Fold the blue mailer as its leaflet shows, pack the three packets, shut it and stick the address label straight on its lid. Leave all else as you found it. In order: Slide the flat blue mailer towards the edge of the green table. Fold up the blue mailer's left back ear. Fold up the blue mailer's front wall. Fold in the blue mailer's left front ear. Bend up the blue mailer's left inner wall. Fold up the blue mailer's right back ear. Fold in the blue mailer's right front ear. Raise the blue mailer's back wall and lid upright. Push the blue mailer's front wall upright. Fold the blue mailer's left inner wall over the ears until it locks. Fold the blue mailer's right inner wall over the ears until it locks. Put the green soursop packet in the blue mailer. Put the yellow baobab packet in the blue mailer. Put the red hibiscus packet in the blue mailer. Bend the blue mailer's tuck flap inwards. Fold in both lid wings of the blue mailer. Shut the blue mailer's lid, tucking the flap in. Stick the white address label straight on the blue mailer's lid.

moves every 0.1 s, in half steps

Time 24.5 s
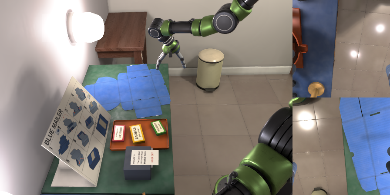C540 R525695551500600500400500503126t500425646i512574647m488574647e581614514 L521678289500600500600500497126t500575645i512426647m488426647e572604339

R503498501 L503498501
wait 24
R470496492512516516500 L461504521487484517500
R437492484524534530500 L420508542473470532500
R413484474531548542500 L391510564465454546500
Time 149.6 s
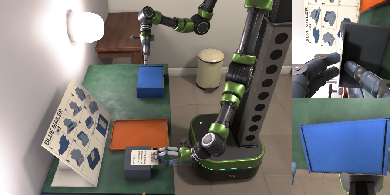C540 R491693571497598483503517598126t500425646i512574647m488574647e572668621 L503721419400504503504600501005t500512645i512491647m488490647e596667488

L503486501t500496500i500506500m500505500
L503472501t500496500i500500499m500500499
L505446501498500497500t500496500i500499499m500499499
L513420502499500494500t500495500m500498500
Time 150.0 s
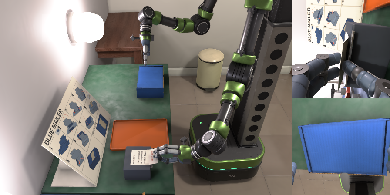C540 R491693571497598483503517598126t500425646i512574647m488574647e572668621 L503716419400505503505600500000t500509646i512492646m488492646e596668489

L522392501499500491500t500496498i500505499m500505499
L526382501500500493500t500493496i500510497m500509497
L522408501t500490494i500513495m500512495
L513448502t500489494i500511496m500510496
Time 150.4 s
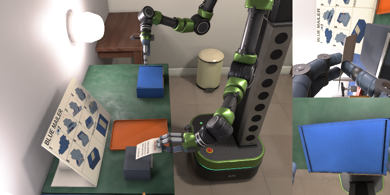C540 R491693572497598483503517598126t500425646i512574647m488574647e572668621 L507699419400509502509600500000t500508645i512495646m488494646e600670494

hold
Li500509496
hold
hold
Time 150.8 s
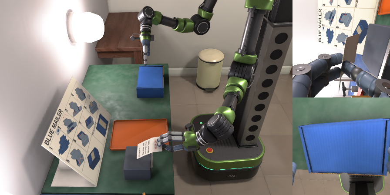C540 R491693571497598483503517598126t500425646i512574647m488574647e572668621 L507698419400509503509600500000t500508645i512495646m488495646e600670494

hold
hold
hold
hold
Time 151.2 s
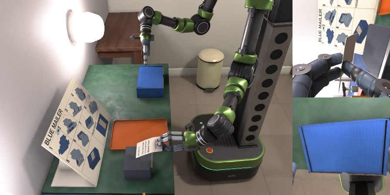C540 R491693571497598483503517598126t500425646i512574647m488574647e572668621 L507698419400509503509600500000t500508645i512495646m488495646e600670494

L493498555
L487502608
L481504653
L481502664
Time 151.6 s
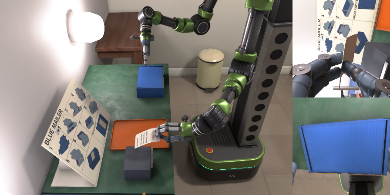C540 R491693571497598483503517598126t500425646i512574647m488574647e572668621 L504699435400509502509600500000t500508645i512495646m488495646e604673504

L481504664
L482506663
L484506662
L487504663
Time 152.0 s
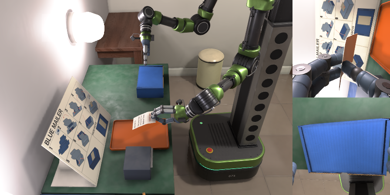C540 R491693571497598483503517598126t500425646i512574647m488574647e572668621 L501700462400509502509600500000t500508644i512495646m488495646e614675521

L491504663
L494504664
L498506663
L500506662
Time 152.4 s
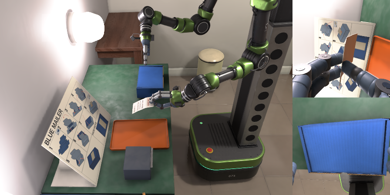C540 R491693572497598483503517598126t500425646i512574647m488574647e572668621 L499701489400509502509600500000t500508644i512495646m488495646e627673529

L505506662
L509504662
L512506662
L515504663
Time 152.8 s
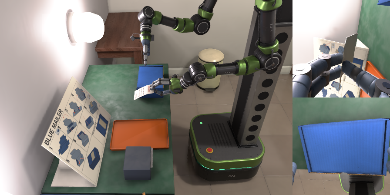C540 R491693572497598483503517598126t500425646i512574647m488574647e572668621 L500702516400509502509600500000t500508644i512495646m488495646e639671524

L517506664
L521506662
L523506662500504500500
L525506661
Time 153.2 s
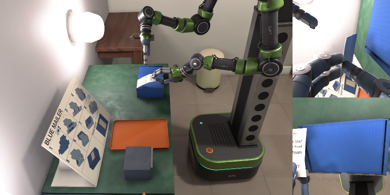C540 R491693572497598483503517598126t500425646i512574647m488574647e572668621 L503704542400509503509600500000t500508644i512495646m488495646e639671512

L526504663
L526508654
L519520612
R504502495 L512538560501500497500
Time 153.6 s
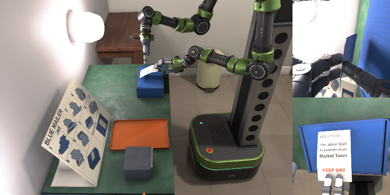C540 R491693572497598483503517598126t500425646i512574647m488574647e572668621 L507706565400509503509600500000t500508644i512495646m488495646e628673508

R507518464 L508544518500500484500
R509536425 L506540503500500465500
R511550396 L503528498499500447500t500490496i500510496
R513560388 L502520499499502436500
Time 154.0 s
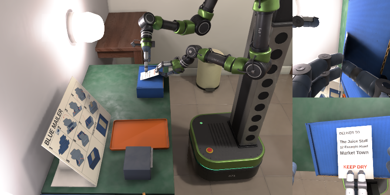C540 R492699560497599483503517599126t500425646i512574647m488574647e572668618 L508713566404528502528596499000t500508645i512495646m488495646e625674511

R515578408 L501514502499502436500
R514592434 L502510503500502444500
R514588464 L502506503499500463500
R511568484
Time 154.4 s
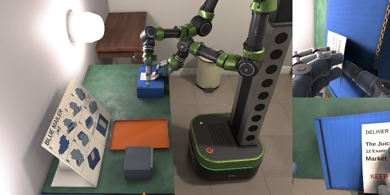C540 R494713549497599483503517599126t500425646i512574647m488574647e573667614 L508715566416554503554584499000t500508645i512496646m488495646e618675517

R507540496 L501500502499500494500
Rm500499500
hold
Rm500497501
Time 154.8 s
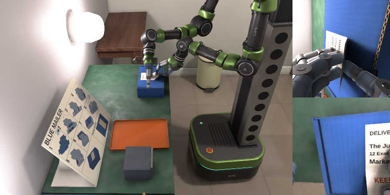C540 R494715548497599485503515599126t500425646i512575646m488577646e573667613 L508716566417556503556583498000t500508645i512496646m488495646e616675518

Rm500496501
Ri500498501
Rm500495502
Lt500492496i500507496m500506497
R509514507i500498501 L503496501t500497499i500503499m500502499
R511516507m500494503 L503494501t500501500i500499500m500499500
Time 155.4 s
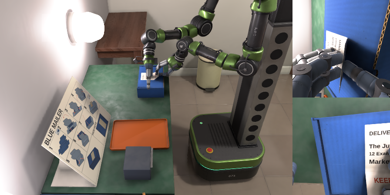C540 R494715548496599486503514599126t500425646i512575646m488576646e573667613 L508716566417556503556583498000t500508645i512495646m488495646e616675518

R511520507i500498501 Lt500502500i500498500m500498500
L503492501t500503500i500496500m500496500
R510522506m500494502 L504494500t500504500i500495500m500495500
R510520506492500498500 L507494500t500506499i500491500m500493500
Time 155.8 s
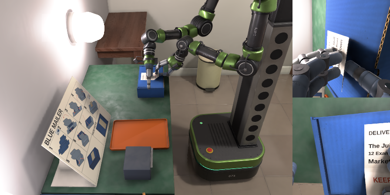C540 R495715549496599487502513599126t500425646i512574647m488575646e574667613 L508715566417556503556583498005t500514646i512492646m488492646e616675518

L510494501t500505499i500493500m500494501
Ri500498500m500494503 L512496500t500504499
L512496500t500501499
Rm500493503 L514496501
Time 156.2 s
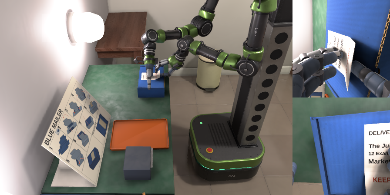C540 R495716549497599487503513599126t500425646i512574646m488575646e574667613 L509714566417555503555583498018t500521646i512485646m488486647e617675518

L514496501t500497498m500499500
Rm500492503 L514498501
L516498500t500495498
Ri500497502m500491503 L516498500
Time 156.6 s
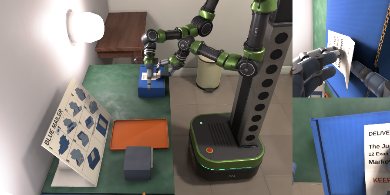C540 R495716549497599487503513599126t500425646i512574646m488576646e574667613 L510714566417555503555583498019t500521646i512485646m488485647e618675517

L516496500t500495498
R503518505 L516496500t500495498
Rm500490504 L516496500t500495498
L518496499t500494498
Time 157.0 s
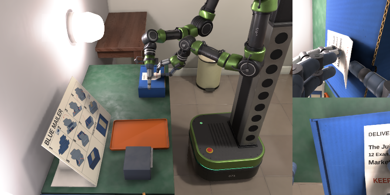C540 R496716549497599487504513599126t500425646i512575646m488575646e574667613 L511714566417555503555583498017t500519646i512485646m488485647e619675516

L519494501
L521494500
Rm500489504 L528494500t500495498
Ri500496502 L532494500t500496499
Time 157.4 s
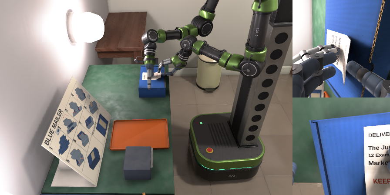C540 R496716549497599488504512599126t500425646i512575646m488575646e574667613 L514714566417555503555583498013t500515644i512485646m488485647e620674515

L521498500t500500501
L509500499t500502501
Ri500495502 Lt500502501
Rm500488504
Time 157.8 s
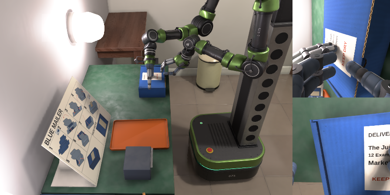C540 R496716549497599487504513599126t500425646i512575647m488575646e574667613 L517713566417555503555583498013t500515645i512485646m488485647e622674514

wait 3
Ri500495501m500488503
L497502499
L497504499
Rm500488504
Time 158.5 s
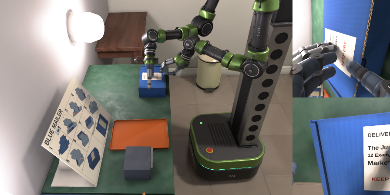C540 R496716549497599488504513599126t500425646i512574646m488575646e574667613 L516714566417556503555583498014t500516646i512485646m488485647e622674514

Ri500495502
Rm500487505
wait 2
R509486504 L512494497t500507500i500492500m500492500
R509460504i500495503 L529488494t500516500i500484500m500484500
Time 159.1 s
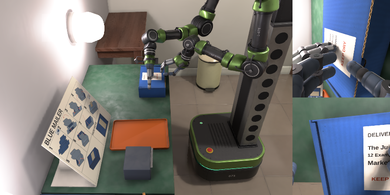C540 R496716549497599488503513599126t500425646i512573647m488573647e574667613 L517714566417556503556583498017t500517646i512484646m488484647e622674514

R486454504i500496502 L550480487t500522500i500478500m500478500
R460466503i500501500m500502500 L566472482
R460504503i500503498m500509497 L571468479
R473532502i500504498m500510496 L563470481
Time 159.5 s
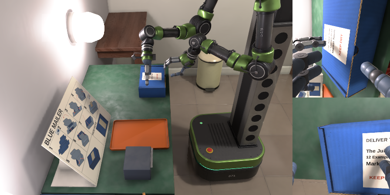C540 R491710549497599483503517599126t500425646i512571648m488567649e571666613 L526710563417556503556583498058t500538646i512463647m488463647e629673507

R492536502m500507497 L541480487t500501500
R498518501 L522490494
R504484502
R517462502
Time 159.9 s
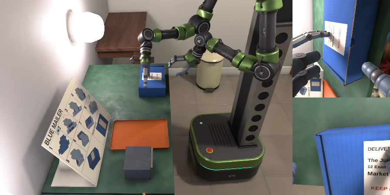C540 R490714549497599483503517599126t500425646i512574646m488573647e570666613 L531707561417556503556583498060t500539646i512462646m488462647e632671504

R573460499
R627480495
R624516497 L503498501
R578540498
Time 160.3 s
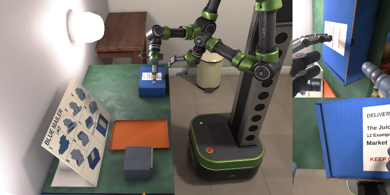C540 R505710549497598483503517598126t500425646i512574646m488574647e582671617 L531707561417556503556583498060t500539646i512462646m488462647e632671504

R529540502
R504524500
R498488501
R500452504
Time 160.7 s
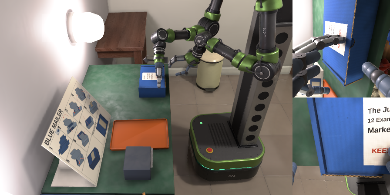C540 R508715549497599483503517599126t500425646i512574646m488574646e585672618 L531707561417556503556583498060t500539646i512462646m488462647e632671504

R505416525
R511394554
R517410599
R520438637
